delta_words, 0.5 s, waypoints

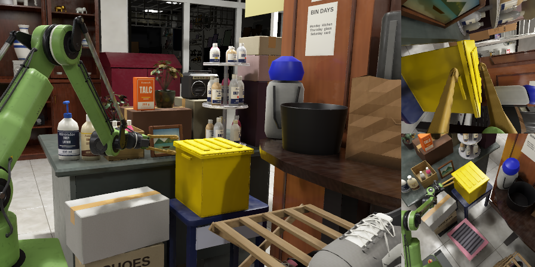R -113 352 1678, 88 17 45, 15 -98 9, 52. Camera 1158, 0 17 98, 100 -2 0

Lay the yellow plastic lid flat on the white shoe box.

R right 15 down 3 away 8 tipnear 3 tipleft 6
